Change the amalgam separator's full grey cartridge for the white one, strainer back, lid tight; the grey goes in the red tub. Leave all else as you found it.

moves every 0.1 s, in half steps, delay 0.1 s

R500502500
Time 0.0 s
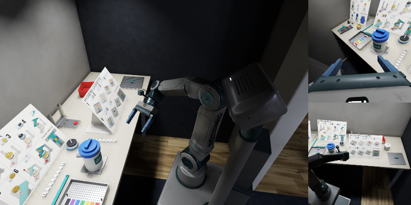C538 R478662408449556435431518570110e557594382

R500498500
R500488500e502486499
R500476500e500472500
R500464500e500460500
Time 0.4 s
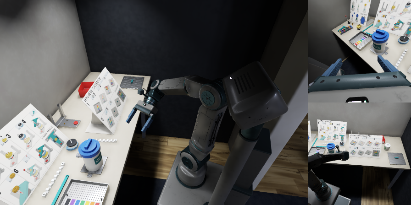C538 R478660408449556435430518570110e557593382

R500454500e502458496
R500446500e504456495
R500452500e503456498
R500458500e502456499
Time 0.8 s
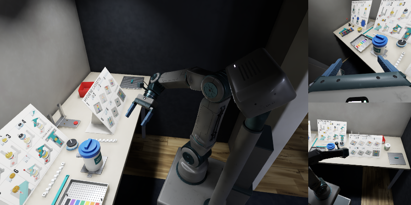C538 R478650408449556435431518570110e558584382

R500462500e500456500
R500460500e500456500
R500460500e500456500
R500456500e502456499
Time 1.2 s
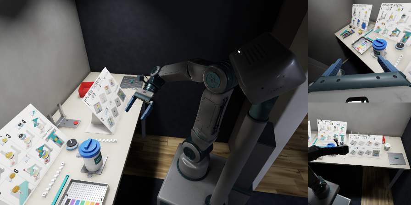C538 R478640408449556435431518570110e558573382

R500458500e502456499
R500458500e502456499
R500460500e502456499
R500458500e501456497
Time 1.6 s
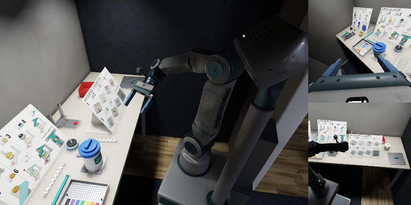C538 R478632408449556435431518570110e558566382

R500462500e499456498
R500470500e497456502
R500482500e498468504
hold
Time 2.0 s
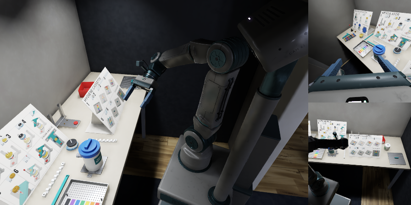C538 R478624408449556435430518570110e557557382

hold
hold
hold
hold
B500500497
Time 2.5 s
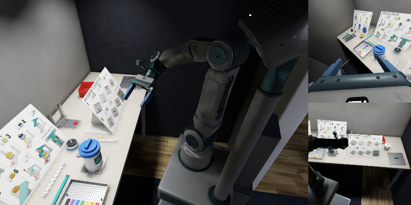C538 R478624408449556435430518570110e557555382

B500500490
B500500481
B500500472
R501502502 B500500464
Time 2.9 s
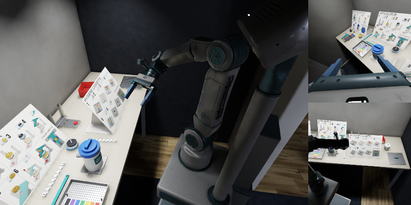C538 R479624412446556437434518573110e557555383

B500500456
R501502502 B500500449
B500500442
B500500436
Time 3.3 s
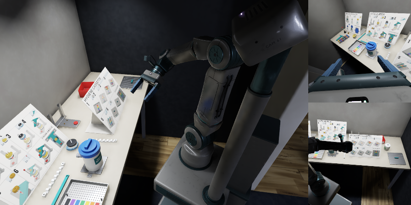C538 R484624422439556444443518580110e558555384

R501502502 B500500430
B500500426
B500500421
B500500418
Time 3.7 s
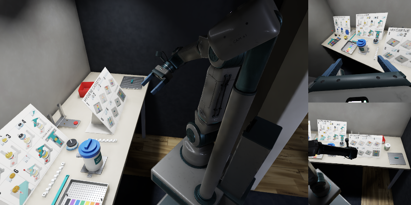C538 R496624440428556460463518591110e559555386

B500500415
B500500413
B500500412
B500500412
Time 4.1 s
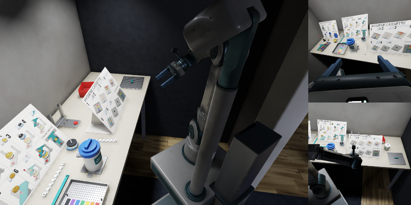C538 R511624454421556476483518597110e560555387

B500500413
B500500415
B500500417
B500500421
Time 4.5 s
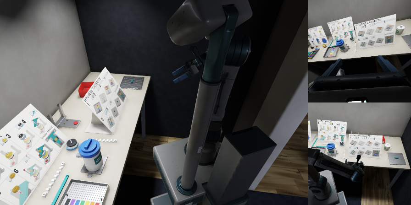C538 R531624465417556496508518598110e562555389

B500500425
B500500431
B500500436
B500500443
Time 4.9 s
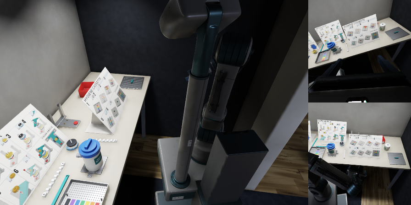C538 R550624471418556514528518594110e564555390

B500500449
B500500457
B500500465
R498502501 B500500474
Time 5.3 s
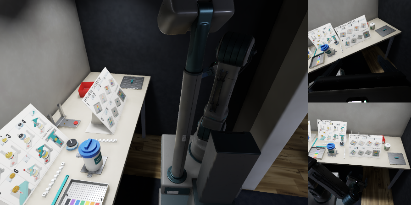C538 R564624473421556526542518589110e566555390

B500500482
B500500490
R499502498
hold
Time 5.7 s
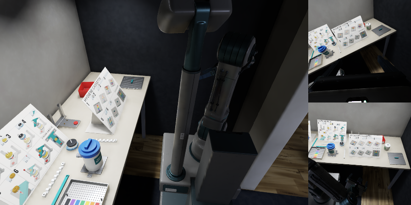C538 R567624473422556529545518587110e566555390

hold
hold
hold
B505500507
B514500520
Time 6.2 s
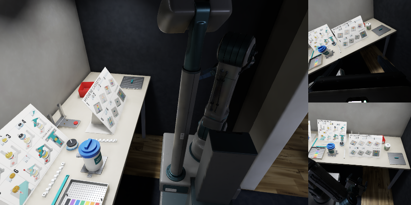C538 R566624473422556529545518588110e566555390

B524501536
R499504506 B533502550
B541502561
B547503568
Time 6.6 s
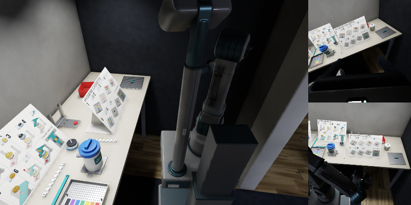C538 R555624485419556518533518593110e565555403

B550503574
R497502499 B552504577
B552504576
B550503573
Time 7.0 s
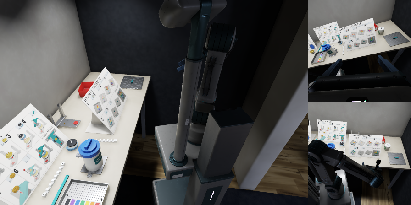C538 R535624499417556502515518597110e562555418

B545503565
B539502556
R502502499 B531502546
B522501531
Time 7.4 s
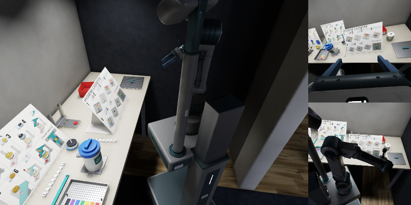C538 R511624510419556486495518598110e553555438

B512501517
R503500498
hold
hold
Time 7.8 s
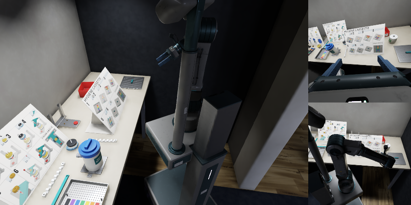C538 R508624512419556483492518598110e552555441

hold
hold
hold
hold
B502500506
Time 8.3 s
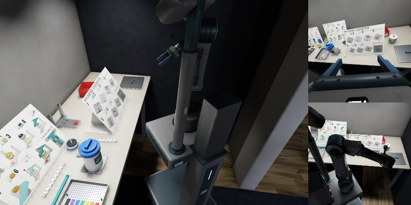C538 R508624512419556483492518598110e552555441

B505500515
B510500528
B513500539
B517501548
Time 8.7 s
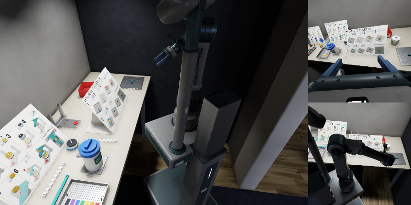C538 R501624511420556478485518597110e549555443

R499502498 B520501557
B523501564
B524501570
R499502498 B526502575
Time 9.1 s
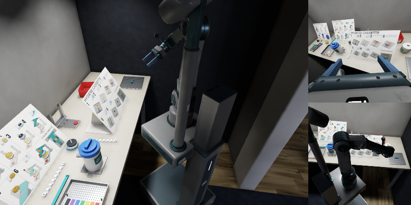C538 R486624508425556466470518594110e545555448

R499502498 B527502580
B528502581
B528502581
B528502580
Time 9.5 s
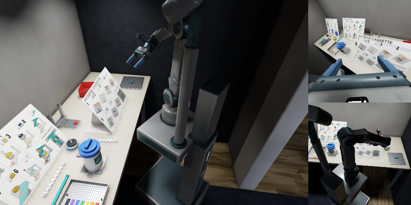C538 R464624499435556449449518584110e536555454

B526502577
B525502572
B522502565
B520501557
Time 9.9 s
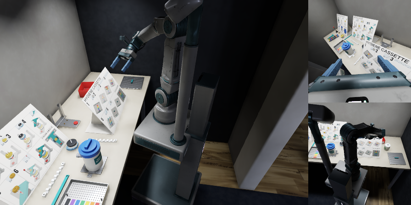C538 R444624485449556435430518570110e523555459

B516501547
B513501539
B509501529
B506500518
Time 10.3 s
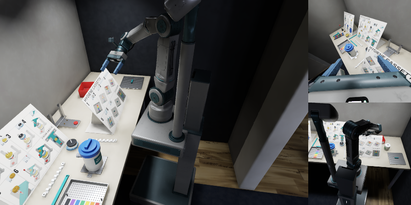C538 R436624479456556429424518562110e519555459

R505500492
hold
R497504514
hold
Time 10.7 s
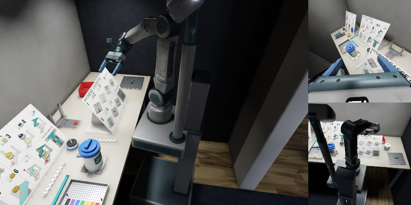C538 R435624476458556429422518560110e517555460

hold
hold
hold
hold
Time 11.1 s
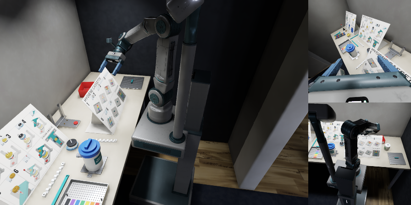C538 R435624475458556429422518560110e517555460

R489504483501492497500
R479504461502484496500
R467506435503478493500
R463508421502474492497
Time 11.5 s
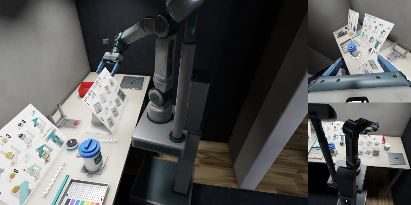C538 R432624471464558426418519554110e515555461

R463510417502470489500
R461512418504470488497
R462514420504472488500
R465516418504472488500
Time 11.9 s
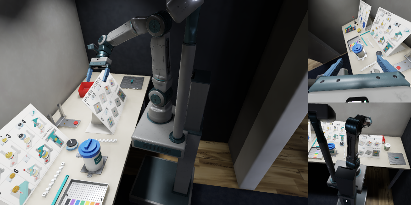C538 R422626452488562422410526534106e504555466

R467520416506472487500
R471524416507472486497
R477528413508472487500
R482530414510474489500
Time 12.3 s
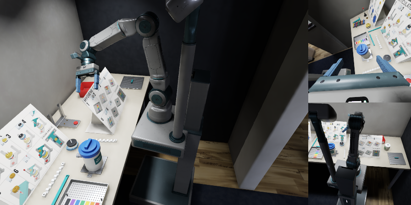C538 R416631435511565425408535517103e490557469

R485536419513480491500
R489540424519486492500
R492544429529498498500
R494548432537508502497
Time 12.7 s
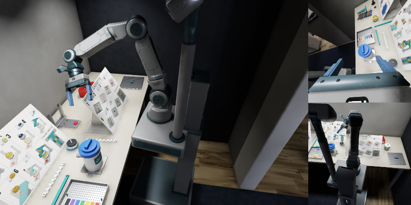C538 R413638421523572434408539510103e481560468

R502550437539514505500
R507554441539514505500
R510556446540514507500
R514558452539516508500
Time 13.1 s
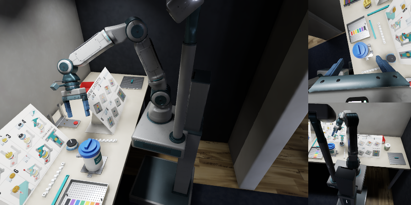C538 R413650407515590459409529531100e480560460

R519558456540516510500
R526560459540516510497
R530560461538516511500
R530558469534514511500
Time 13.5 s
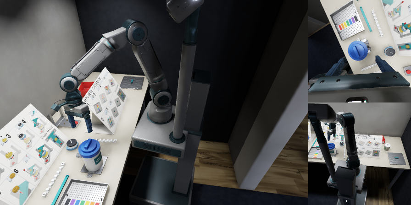C538 R417661400507598482412515545097e479561453

R525546476528510510500
R519534485520508506500
R511518491509504503500
hold
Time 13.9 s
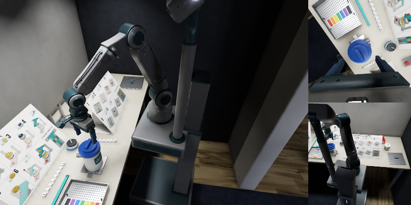C538 R422669395501600499415501552097e478563445

R500502500501500502500
R500502500
hold
hold
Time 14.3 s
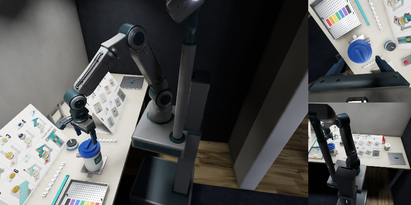C538 R422669395500600500415500552097e478563444

hold
hold
R500504500
hold
hold
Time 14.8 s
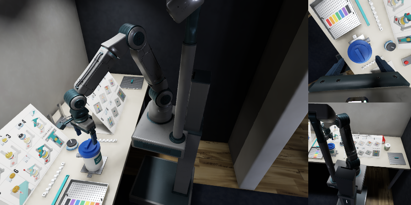C538 R422669395500600500415500552097e478563444

hold
R501518497500502500497
R499534498499504498493
R496546498499506498500
R496548498500506500500
